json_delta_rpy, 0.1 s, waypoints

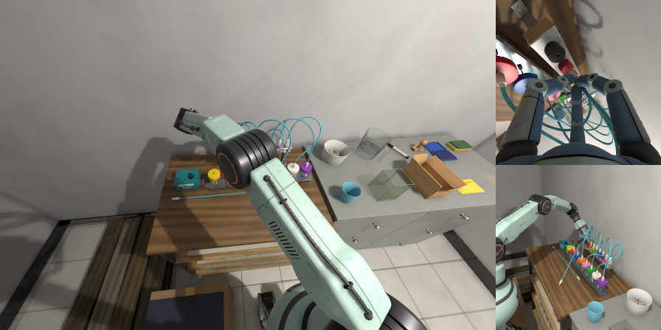R 660 224 1001, 37 -54 -76, 43 -62 66, 7, tips 0 -16 147, 9 2 144, -10 2 144. Base. Head -6 50. Camera 47 202 1552, 64 -7 -77, -11 -99 0

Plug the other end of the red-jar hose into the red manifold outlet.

{"arm": {"position": {"x": 0.1, "y": 1.0, "z": -4.0}, "grip": 0.00, "thumb": {"thumb_x": 0.0, "thumb_y": 0.2, "thumb_z": -0.1}, "index": {"index_x": -12.8, "index_y": -1.6, "index_z": -6.1}, "middle": {"middle_x": 13.9, "middle_y": -2.9, "middle_z": -7.4}}, "head": {"pan": -0.7, "tilt": -0.1}}
